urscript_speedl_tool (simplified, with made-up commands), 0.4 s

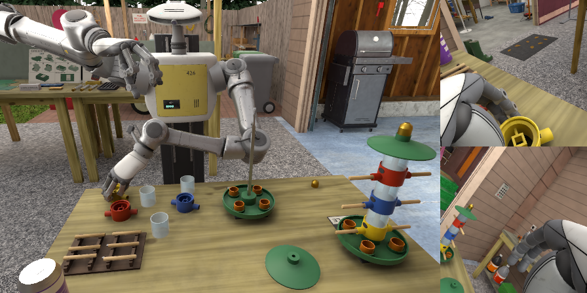R -176 129 634, 42 86 -28, 72 -51 -47, 60, tips 12 13 134, 26 89 136, 7 89 135, -11 43 72. L -330 483 720, -39 91 15, 35 0 94, 49, tips 13 -16 134, 26 -81 136, 7 -82 135, -11 -44 71. Base. Camera 513, 1 41 91, 100 -1 0

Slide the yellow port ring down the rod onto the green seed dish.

right: speedl(in_tool([0.000, 0.000, 0.000, 0.00, 0.00, 0.00]), a=5)
right: rq_move(107)
right: set_thumb([0.000, 0.000, 0.000])
right: set_index([0.000, 0.000, 0.000])
right: set_middle([0.000, 0.000, 0.000])
right: set_ring([0.000, 0.000, 0.000])
left: speedl(in_tool([0.029, 0.011, -0.096, 0.03, 0.01, -0.02]), a=5)
left: rq_move(180)
left: set_thumb([0.004, -0.066, -0.017])
left: set_index([-0.005, 0.025, -0.007])
left: set_middle([-0.001, 0.032, -0.009])
left: set_ring([0.000, 0.000, -0.011])
set_base([0.000, 0.000, 0.000])
